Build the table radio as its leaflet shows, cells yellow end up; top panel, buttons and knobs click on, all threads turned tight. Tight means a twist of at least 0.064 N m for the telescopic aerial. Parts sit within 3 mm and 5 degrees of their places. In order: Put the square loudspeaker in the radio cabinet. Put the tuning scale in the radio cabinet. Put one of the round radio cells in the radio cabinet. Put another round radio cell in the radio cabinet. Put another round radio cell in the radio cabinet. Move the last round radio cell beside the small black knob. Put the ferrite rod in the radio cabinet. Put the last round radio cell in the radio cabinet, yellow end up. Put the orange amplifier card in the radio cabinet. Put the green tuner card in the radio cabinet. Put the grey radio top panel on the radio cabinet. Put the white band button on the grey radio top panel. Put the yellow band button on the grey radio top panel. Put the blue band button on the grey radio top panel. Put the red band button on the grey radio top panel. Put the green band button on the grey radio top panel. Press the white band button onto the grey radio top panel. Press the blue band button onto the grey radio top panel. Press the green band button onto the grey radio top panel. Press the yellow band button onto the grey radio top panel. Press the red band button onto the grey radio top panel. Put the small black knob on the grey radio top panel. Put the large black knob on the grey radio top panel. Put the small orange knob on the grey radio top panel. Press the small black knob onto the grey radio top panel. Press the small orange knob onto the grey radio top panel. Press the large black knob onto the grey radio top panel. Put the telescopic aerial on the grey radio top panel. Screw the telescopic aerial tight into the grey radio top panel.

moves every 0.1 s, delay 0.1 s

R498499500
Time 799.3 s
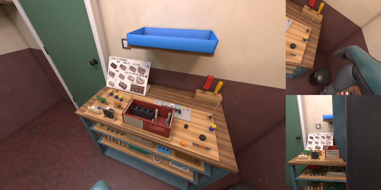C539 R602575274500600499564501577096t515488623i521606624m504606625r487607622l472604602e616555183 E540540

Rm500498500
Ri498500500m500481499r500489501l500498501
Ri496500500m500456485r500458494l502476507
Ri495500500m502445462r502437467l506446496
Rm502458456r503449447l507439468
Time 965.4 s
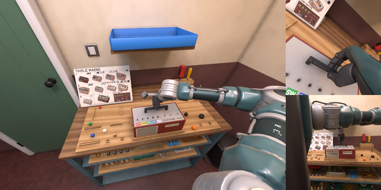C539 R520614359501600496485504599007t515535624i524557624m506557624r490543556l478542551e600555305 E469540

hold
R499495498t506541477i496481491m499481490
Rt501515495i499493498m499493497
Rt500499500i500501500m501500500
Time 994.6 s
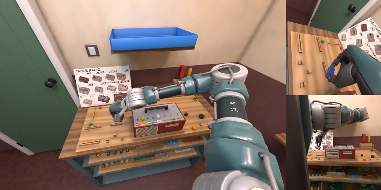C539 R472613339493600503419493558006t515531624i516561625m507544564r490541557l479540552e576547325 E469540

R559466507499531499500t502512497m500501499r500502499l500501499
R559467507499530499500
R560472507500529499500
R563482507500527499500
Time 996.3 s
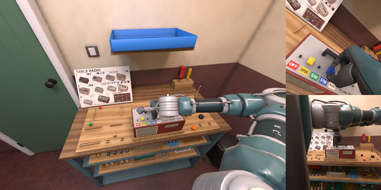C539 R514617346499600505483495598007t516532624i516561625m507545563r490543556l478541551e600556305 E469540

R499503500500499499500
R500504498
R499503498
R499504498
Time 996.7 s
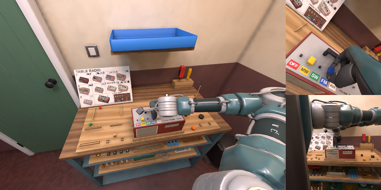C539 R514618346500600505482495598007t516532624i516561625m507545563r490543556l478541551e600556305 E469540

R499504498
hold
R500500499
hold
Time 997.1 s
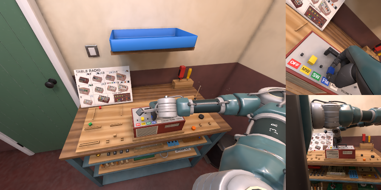C539 R514619346500600505482495598007t516532624i516561625m507545563r490543556l478541551e600556305 E469540

hold
Rt500509498i501492498l500501500
Rt500503499i500497499l500501500
Rt500499500i500501500l500499500
Rt500499500i500501500l500499500
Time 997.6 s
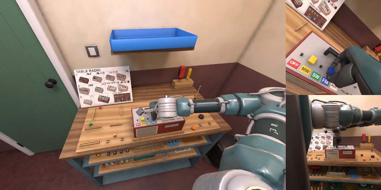C539 R514619346500600505482495598008t516531625i515562625m507545563r490543556l478542551e600556305 E469540

Rt500498500i500502500
Rt500498500i500502500
Rt500496500i500504500
Rt500497500i500503500m500500502r500499502l501500501
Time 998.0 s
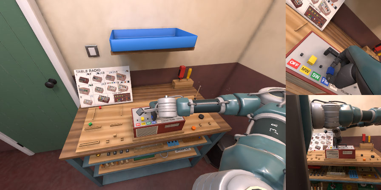C539 R514619346500600505482495598011t515528625i516565626m507545563r490543556l478541551e600556305 E469540

Rm500499507r500497503l501499503
Rm500498507r500498506l501498504
R499498498m500499507r500499504l501499506
R498487499m500500505
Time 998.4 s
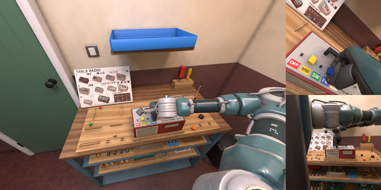C539 R514619346500600505482495598014t515526625i516567626m507543569r490540560l479539554e600556305 E469540

R495474501m500500502r500500502l500499503
R482466507500498500500m499500502r500500502l500500502e490488511
R468469513500497500500r500500502l500500502e476481525
R455484519500497500500m500500502r500500502e464478535
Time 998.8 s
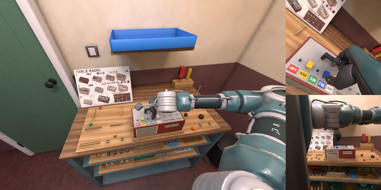C539 R509609348499600505480495598014t515526625i516567626m506543573r490541563l478539558e595552311 E469540

R450501522501497500500r500500502
R448513523501496500500r500500502
R449518523500496501500
R449519523500496501500
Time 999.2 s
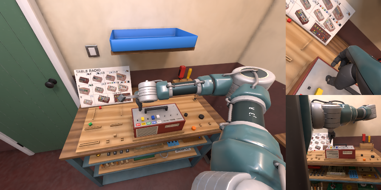C539 R490610357500600505475495597014t515526625i516567626m507543574r490541565l479539560e575546325 E469540

R450519522501496501500e449503523
R449520522501496500500e451502519
R450520523501496501500e449508516
R450520523501496501500e452511512
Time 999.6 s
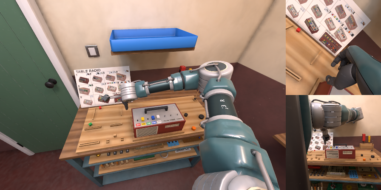C539 R469618367499600505470495595014t515526625i516567626m507543574r490541566l479539560e554547333 E469540

R450519523501496501500e452512509
R450520523501495500500e450515506
R450519523501496501500e448517503
R450520523501496501500
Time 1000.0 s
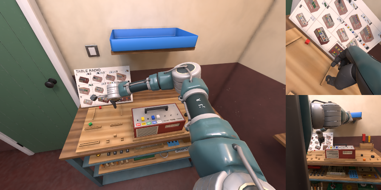C539 R448627377498600505464495593014t515526625i516567626m507543574r490541566l479539560e533553336 E469540

R450519523501496501500
R451520523
R454519521502498500500
R463515517502498500500
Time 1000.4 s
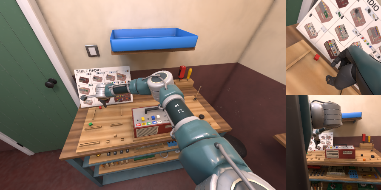C540 R427635386498600505460495591014t515526625i516567626m507543574r490541566l479539560e510563332 E469540

R473511513
R486506508501499501500
R495503503
R500500501
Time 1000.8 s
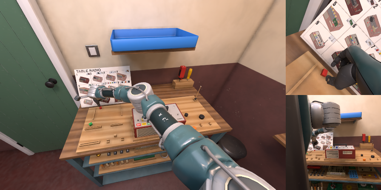C539 R417639391497600505458494590014t515526625i516567626m507543574r490541566l479539560e500568327 E469540

hold
hold
hold
hold
hold
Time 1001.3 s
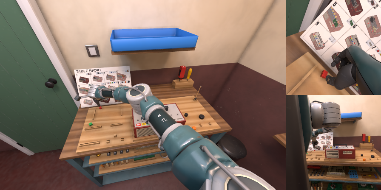C539 R417639392497600506458493590014t515526625i516567626m507543574r490541566l479539560e499568327 E469540

R501500498
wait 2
R501499498
hold
R501500498t500498500i500502500
